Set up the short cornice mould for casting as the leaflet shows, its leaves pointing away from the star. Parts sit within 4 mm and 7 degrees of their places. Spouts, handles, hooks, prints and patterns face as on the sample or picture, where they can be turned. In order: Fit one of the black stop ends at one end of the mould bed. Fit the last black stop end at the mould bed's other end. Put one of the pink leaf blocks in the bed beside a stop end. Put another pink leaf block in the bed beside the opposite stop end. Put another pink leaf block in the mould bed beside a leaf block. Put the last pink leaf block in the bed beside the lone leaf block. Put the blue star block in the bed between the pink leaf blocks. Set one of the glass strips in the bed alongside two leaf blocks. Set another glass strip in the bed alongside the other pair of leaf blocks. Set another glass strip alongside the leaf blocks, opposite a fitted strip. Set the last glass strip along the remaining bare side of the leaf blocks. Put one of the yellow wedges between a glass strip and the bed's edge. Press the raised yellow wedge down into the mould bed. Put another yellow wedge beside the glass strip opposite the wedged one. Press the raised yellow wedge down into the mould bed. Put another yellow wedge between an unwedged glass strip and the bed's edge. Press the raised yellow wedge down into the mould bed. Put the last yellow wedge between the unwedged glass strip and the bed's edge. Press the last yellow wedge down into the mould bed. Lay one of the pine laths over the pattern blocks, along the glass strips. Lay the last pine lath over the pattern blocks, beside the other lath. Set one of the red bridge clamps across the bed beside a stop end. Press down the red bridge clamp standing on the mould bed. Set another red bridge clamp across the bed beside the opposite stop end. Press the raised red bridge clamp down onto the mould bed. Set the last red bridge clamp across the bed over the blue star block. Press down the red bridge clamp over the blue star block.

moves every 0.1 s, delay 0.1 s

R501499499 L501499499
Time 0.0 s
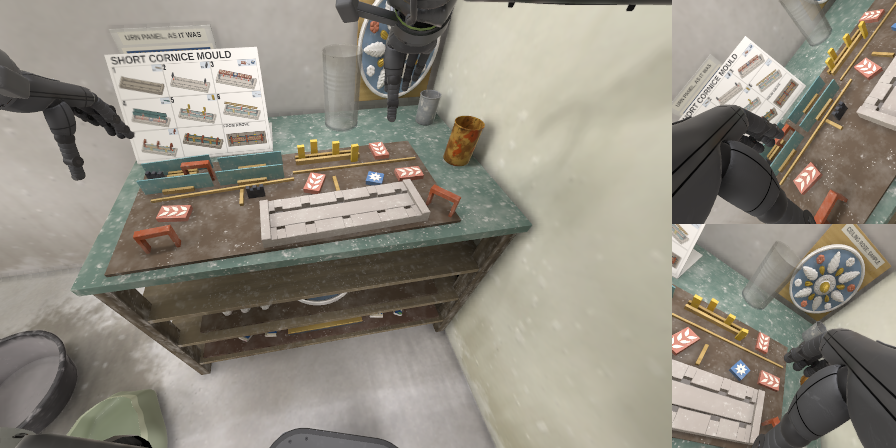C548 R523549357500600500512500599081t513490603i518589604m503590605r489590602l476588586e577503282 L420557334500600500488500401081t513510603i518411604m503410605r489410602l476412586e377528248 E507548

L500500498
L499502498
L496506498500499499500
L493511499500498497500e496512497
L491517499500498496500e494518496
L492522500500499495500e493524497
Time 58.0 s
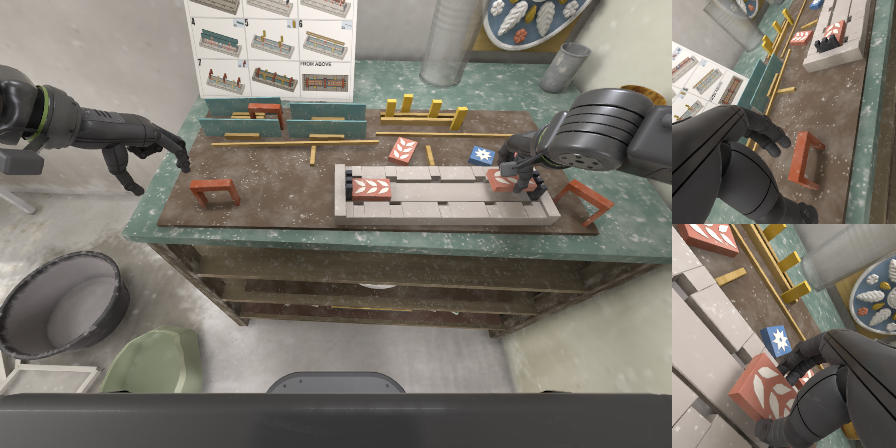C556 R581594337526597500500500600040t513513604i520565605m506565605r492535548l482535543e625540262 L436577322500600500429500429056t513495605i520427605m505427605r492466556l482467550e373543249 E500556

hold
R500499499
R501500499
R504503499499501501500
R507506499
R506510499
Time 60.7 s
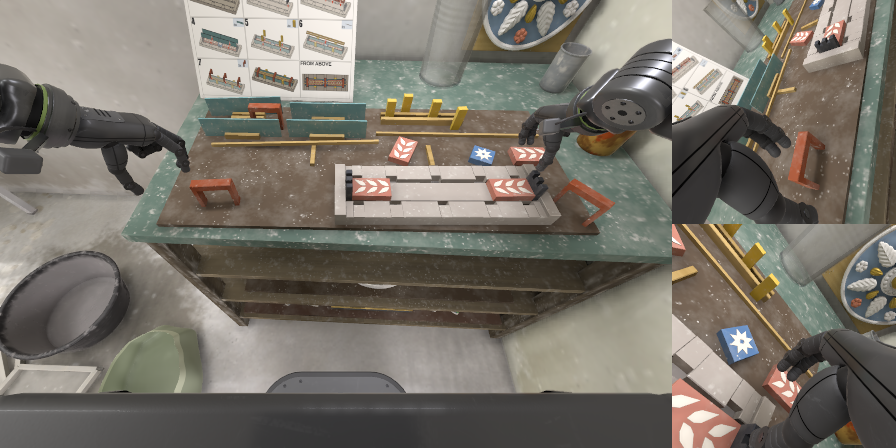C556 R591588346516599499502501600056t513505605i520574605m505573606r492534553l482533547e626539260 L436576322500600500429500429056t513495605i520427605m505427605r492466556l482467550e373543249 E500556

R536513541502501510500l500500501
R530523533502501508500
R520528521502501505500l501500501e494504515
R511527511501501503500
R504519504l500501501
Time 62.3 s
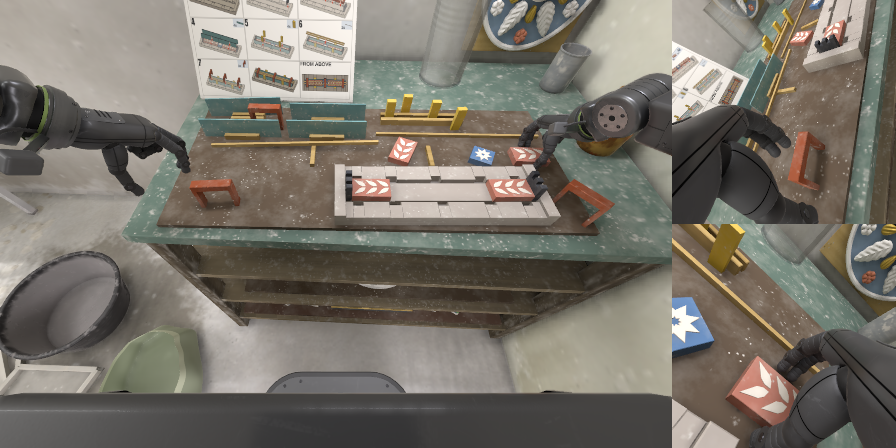C556 R606605364500600500504500600056t513505605i520574605m505573606r492534555l482533550e622543269 L436577322500600500429500429056t513495605i520427605m505427605r492466556l482467550e373543249 E500556

hold
Rt500503500i500496500m500497500
Rt500505500i500494500m500495500
Ri500494500
Rt500504500i500495500m500495499
Rt500504500i500495500m500494499
Rt500504500i500495500m500495500
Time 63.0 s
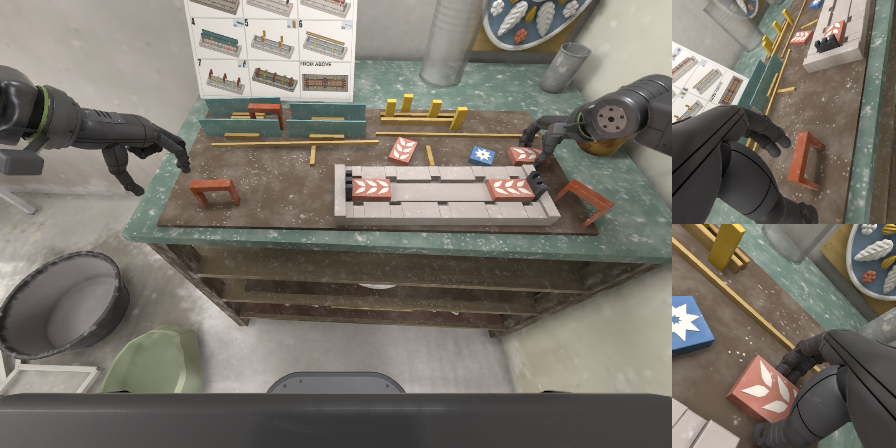C556 R606605364500600500504500600046t513510605i520567605m505568605r492534555l482533550e622543269 L436577322500600500429500429056t513495605i520427605m505427605r492466556l482467550e373543249 E500556

Rt500499500i500495500m500495500
Rt500503500i500499500m500499500
Rt500509499i500498500m500498499r500500499l501500499
Rt501515499i499497500m500497499r500500497l501500498
R500497499t501514498i499496499
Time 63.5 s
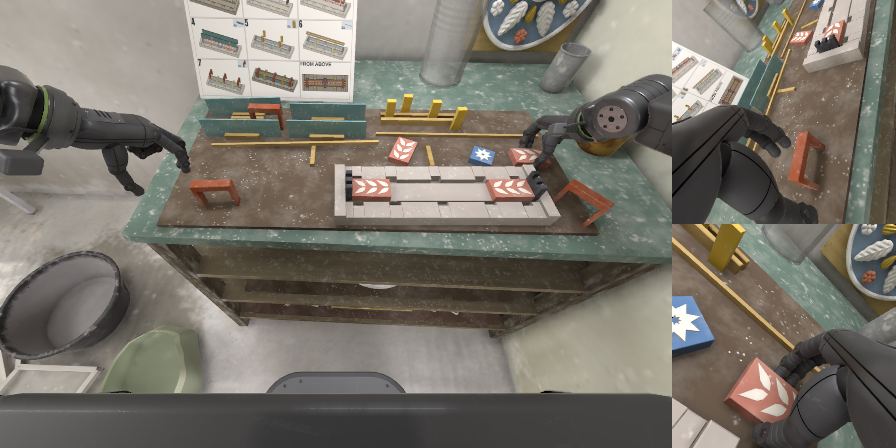C556 R606605364500600500504500600041t513510605i520564605m505564605r492534555l482533550e622543269 L436577322500600500429500429056t513495605i520427605m505427605r492466556l482467550e373543249 E500556

R500487499t501513498i499493499m500493498l500500498
R496476498t500512498i500492499r500500498l500500498
R480471492r500500498
R462474484500499500500r500500498l501500498
R447481479e500491497
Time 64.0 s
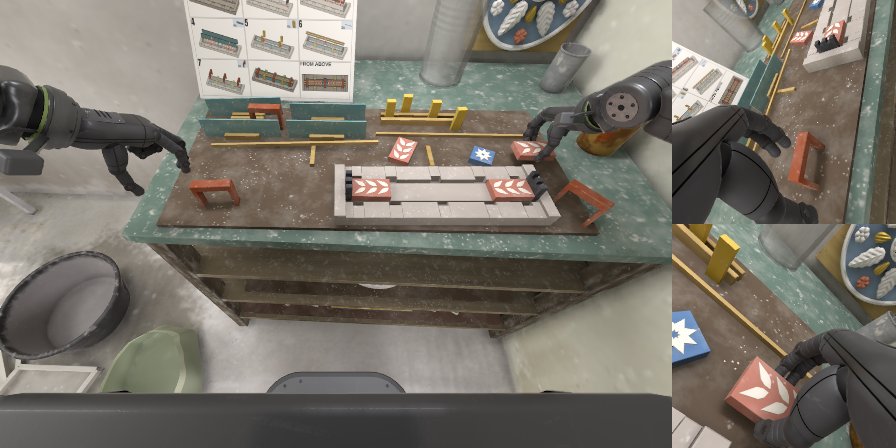C556 R604599363500600500504500600040t513512604i520564605m505564605r492534552l482533547e623542268 L436577322500600500429500429056t513495605i520427605m505427605r492466556l482467550e373543249 E500556

R440488476t501513498r500500498l500500498e498490501
R437493474500499500500e496490505
R437495473e493489510
R436496473r500501498l500501499
R436496474499499501500
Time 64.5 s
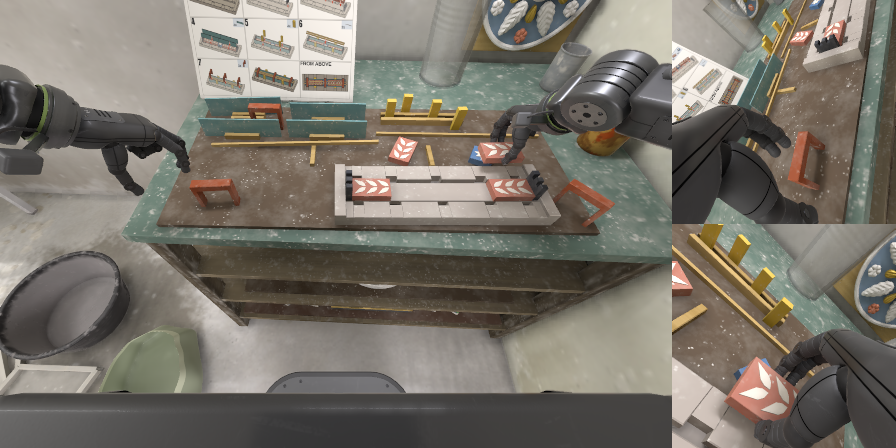C556 R579593353501600501503499600040t513512604i520564605m505564605r492533549l482533545e622537268 L436576322500600500429500429056t513495605i520427605m505427605r492466556l482467550e373543249 E500556

R436496474
R437496474499498501500
R438497474r499501499l500501499e474485531
R442499475e470484532
R453504480
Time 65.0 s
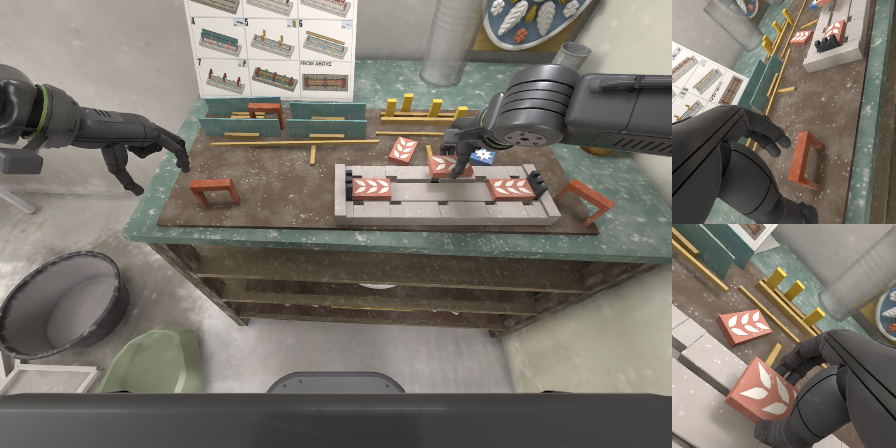C556 R551591343500600500501500600040t513512604i520564605m505564605r492535548l482534544e614532279 L436576322500600500429500429056t513495605i520427605m505427605r492466556l482467550e373543249 E500556

R466508485
R481507491
hold
hold
L500499499
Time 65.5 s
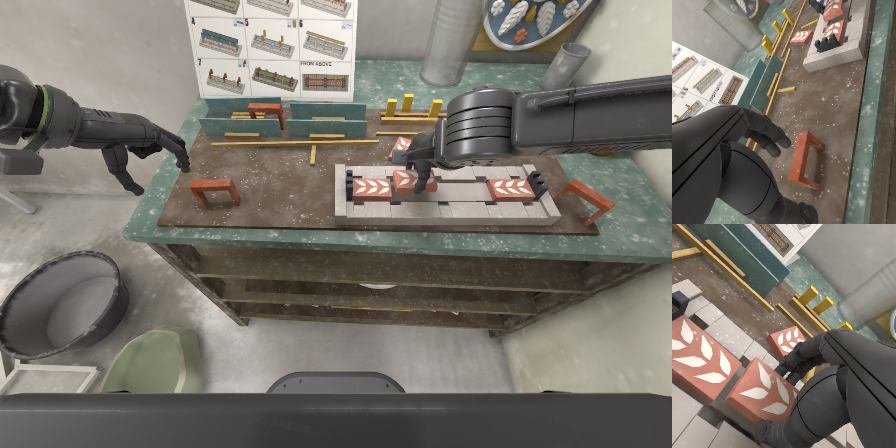C556 R537594337500600500501500600040t513512604i520564605m505564605r491535547l482535543e606530288 L437577322500600500429500429056t513495605i520427605m505427605r492466556l482467550e373543249 E500556

R501500500t502513498i499493499r500501500
hold
R500503500500500501500
R500507501500501502500
R500512501
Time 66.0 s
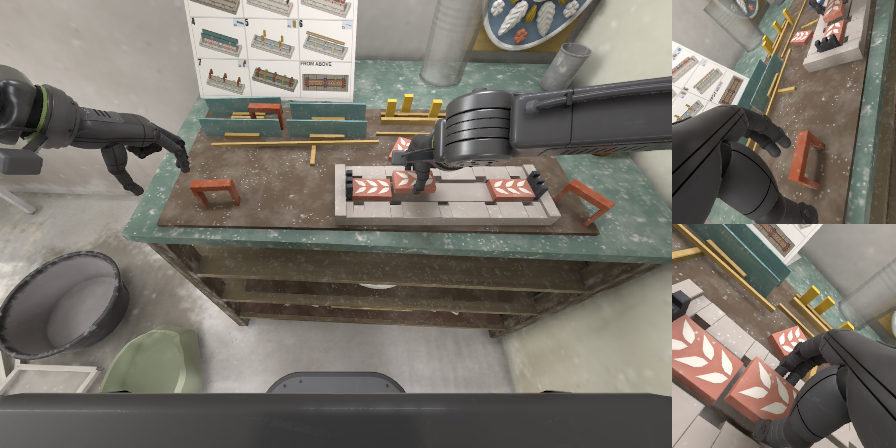C556 R537595337499600500501500600040t514512604i520564605m505564605r491536547l482535543e606530288 L436577322500600500429500429056t513495605i520427605m505427605r492466556l482467550e373543249 E500556

R500514500
R499512499
R498507499
R499503499
hold
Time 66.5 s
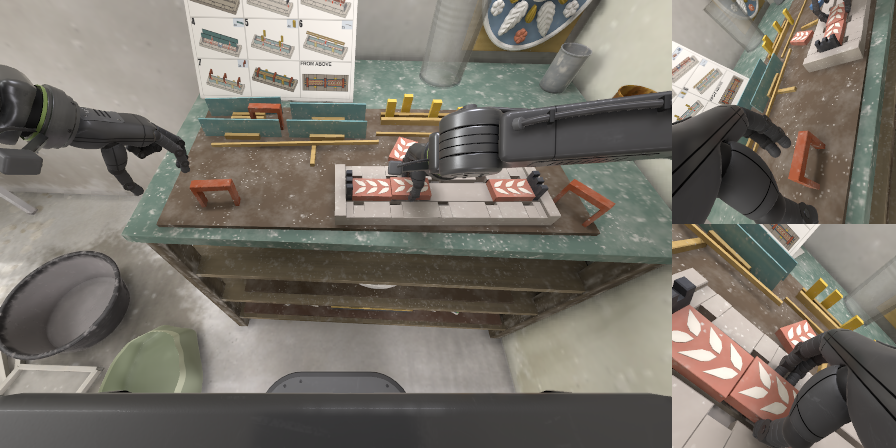C556 R536600337498600500502500600040t514512604i520564605m505564605r491536547l482535543e606533289 L436577322500600500429500429056t513495605i520427605m505427605r492466556l482467550e373543249 E500556

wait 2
R500501499t500510499i499495499m500495499
Rt500503500i500498500m500498500
Rt500499500i500501500m500501500
Rt500498500i500501500m500501500
Rt500498500i500503500m500502500
R501499499t500498500i500504500m500503500
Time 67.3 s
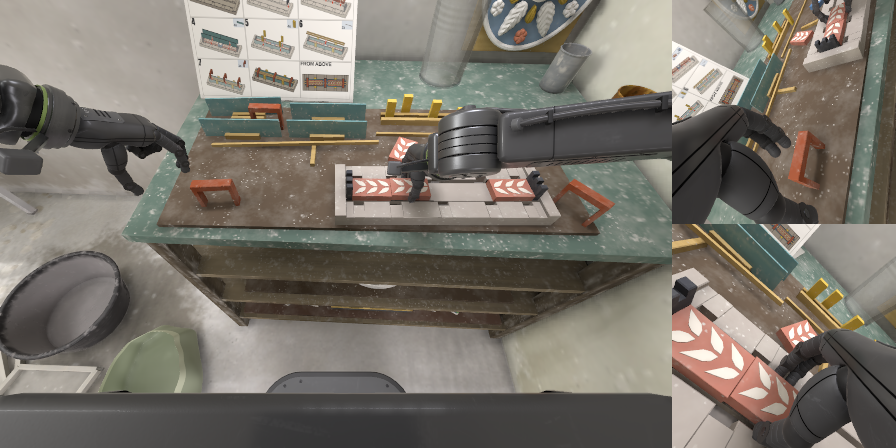C556 R536600337498600500502500600042t513510604i520564605m505565605r491536547l482535543e606533290 L436577322500600500429500429056t513495605i520427605m505427605r492466556l482467550e373543249 E500556

R501491499t500494500i500509500m500506500r500499501l500499501
R501482501501499500500t500493500i500511500m500507500r500499504l500500502
R501481507501493500500t500497500i500507500m500505500r500499503l500499503
R501487513500486500500i500501500r500499506e504494494
R501493518500481500500t499501500r500499504l501498504
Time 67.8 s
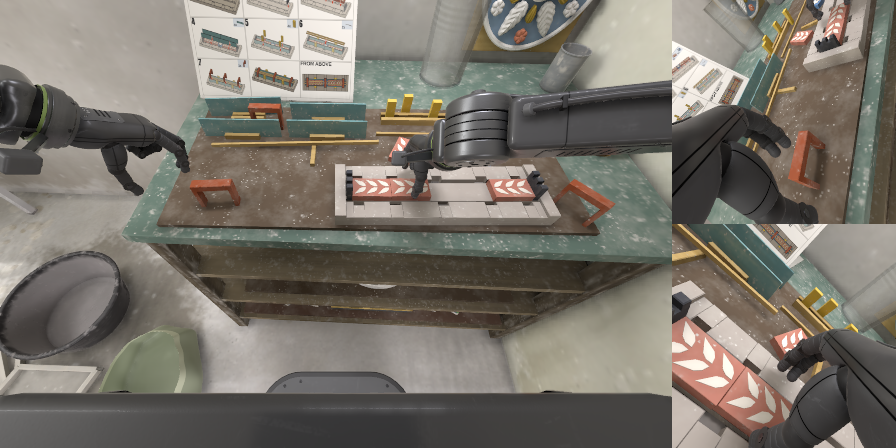C556 R536595339498600500497500600057t513504604i520575605m505573605r491535550l481534545e607531288 L436577322500600500429500429056t513495605i520427605m505427605r492466556l482467550e373543249 E500556

R502498519500479499500r500499504
R502500519500478500500r500500502l501499503
R502500519500478500500
R502500520501478500500l500500501
R502500520501479500500
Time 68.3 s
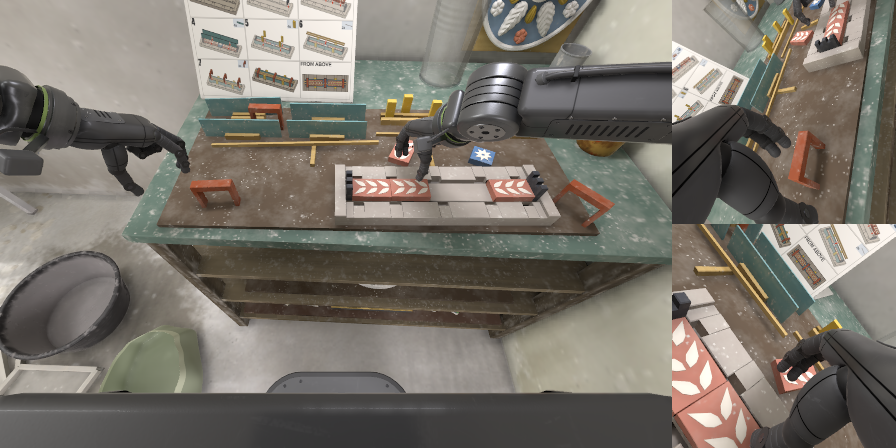C556 R537594347499600499465501594056t512505604i520573605m505573605r491534555l482533549e608532287 L436577322500600500429500429056t513495605i520427605m505427605r492466556l482467550e373543249 E500556

R502501520501479500500
R502501520501478500500
R502501520501478500500e494507508
R502501520501478500500e492508510
R502501519501478500500
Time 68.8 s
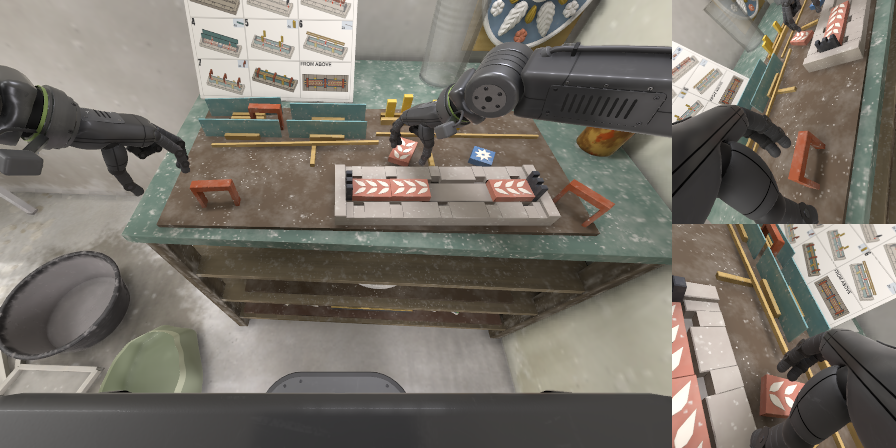C556 R538595357500600499437501577056t512505604i520573605m505573605r491534555l482533550e607534289 L436577322500600500429500429056t513495605i520427605m505427605r492466556l482467550e373543249 E500556

R501502519501478500500
R501503519501478500500
R501505519501479500500
R501508517501481500500
R501511513501484500500
